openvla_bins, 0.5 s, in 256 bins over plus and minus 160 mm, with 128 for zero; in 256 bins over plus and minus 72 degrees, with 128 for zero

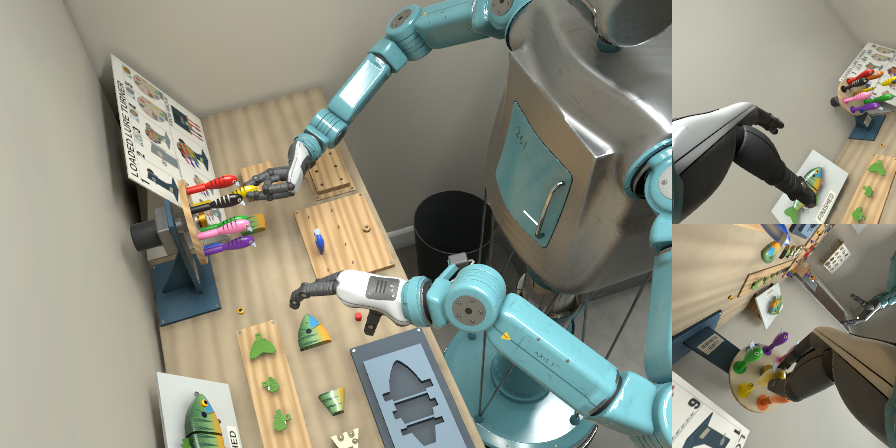R -173 -71 1356, -95 27 -12, 28 70 -66, 5, tips 17 32 125, 17 59 126, 6 45 63. L -1 128 950, -44 48 76, 87 43 23, 96, tips 15 12 123, 21 -106 124, 4 -106 125. Base. Camera 1182, -8 -62 -78

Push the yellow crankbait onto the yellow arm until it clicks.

119 132 130 129 127 129 0 128 128 128 128 128 128 128 128 128 128 128 128 128 128 128 255 128 128 128 128 128 128 128 128 128 128 128 128
